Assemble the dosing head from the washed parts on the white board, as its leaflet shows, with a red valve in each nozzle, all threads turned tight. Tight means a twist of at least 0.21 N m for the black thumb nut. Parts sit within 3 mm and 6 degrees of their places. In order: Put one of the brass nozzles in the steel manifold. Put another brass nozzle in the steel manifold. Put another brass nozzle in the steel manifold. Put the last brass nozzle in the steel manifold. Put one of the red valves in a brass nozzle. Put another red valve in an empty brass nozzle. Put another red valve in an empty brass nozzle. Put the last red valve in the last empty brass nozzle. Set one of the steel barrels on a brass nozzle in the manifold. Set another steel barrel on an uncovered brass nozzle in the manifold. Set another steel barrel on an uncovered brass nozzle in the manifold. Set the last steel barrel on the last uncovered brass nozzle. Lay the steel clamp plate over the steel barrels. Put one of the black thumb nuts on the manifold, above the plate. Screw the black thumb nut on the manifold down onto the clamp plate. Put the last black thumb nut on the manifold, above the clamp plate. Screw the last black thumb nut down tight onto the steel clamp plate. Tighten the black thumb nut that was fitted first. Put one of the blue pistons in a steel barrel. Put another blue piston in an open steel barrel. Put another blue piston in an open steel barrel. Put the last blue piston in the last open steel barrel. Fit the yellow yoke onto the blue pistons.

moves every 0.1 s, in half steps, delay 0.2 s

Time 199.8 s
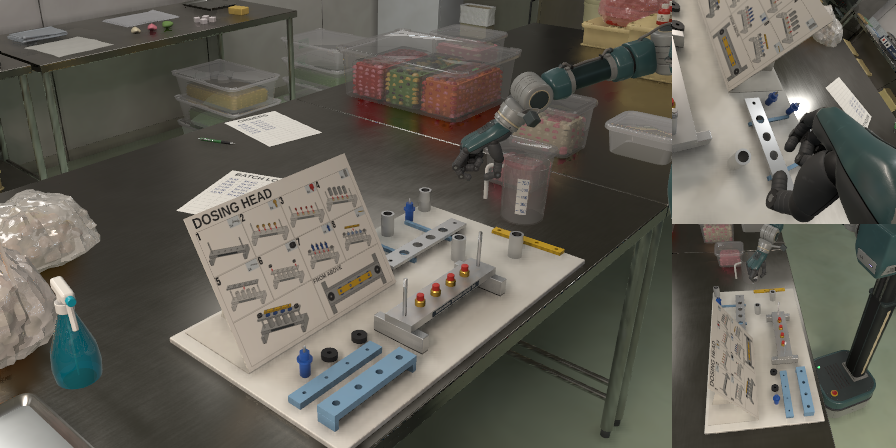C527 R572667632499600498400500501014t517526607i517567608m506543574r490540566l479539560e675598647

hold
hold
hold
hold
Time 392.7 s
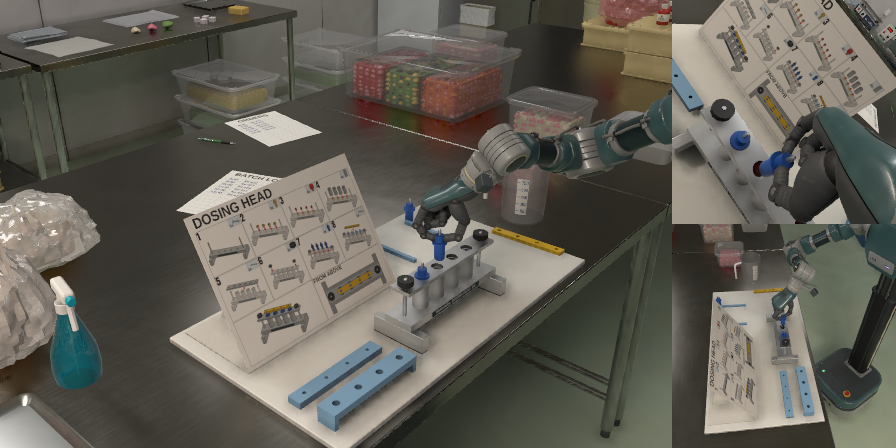C527 R544672569500600499405500531005t518532606i519560609m507544563r490542556l478542551e626646618

hold
R500502496501500502500
R500508496504500502500
R501510495505500504500
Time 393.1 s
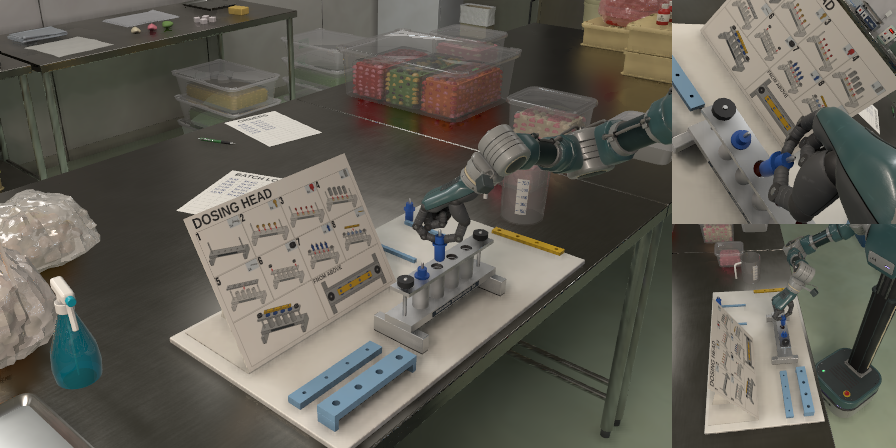C527 R544672569500600500405500530005t518532606i519560609m507544563r490542556l478542551e627646618

R501510495505500504500
R500510496
R501512497503500501500
R501512497
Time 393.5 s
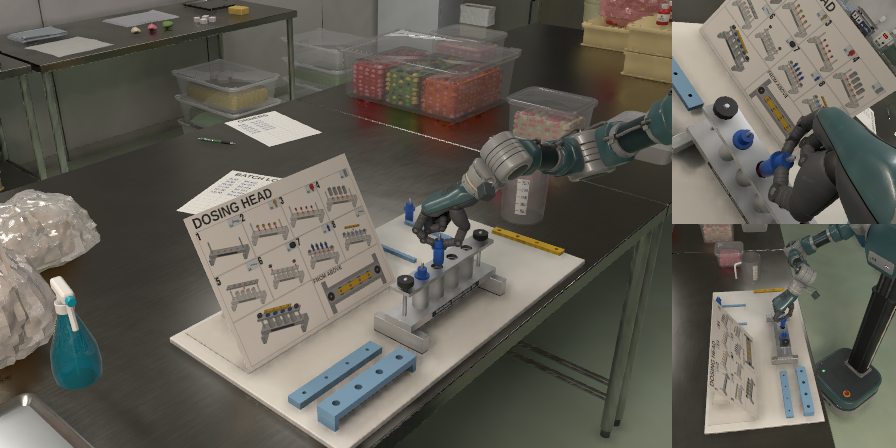C527 R544674569498600502405497530005t518532606i519560609m507544563r490542556l478542551e627647617

R502512496
R502510496
R501510497
R501510497
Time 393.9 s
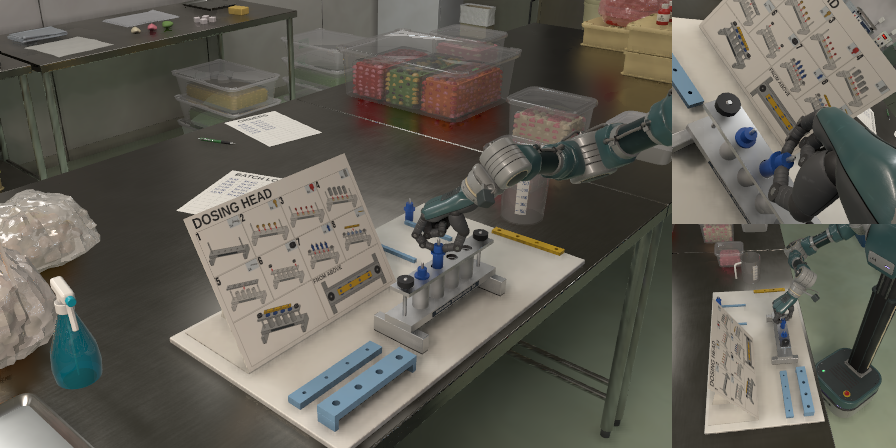C527 R544677569498600503405497530005t518532606i519560609m507544563r490542556l478542551e628647617

R501512497
R503510498
R503510498t500504498i501490494m500501500r499501500
R501510497
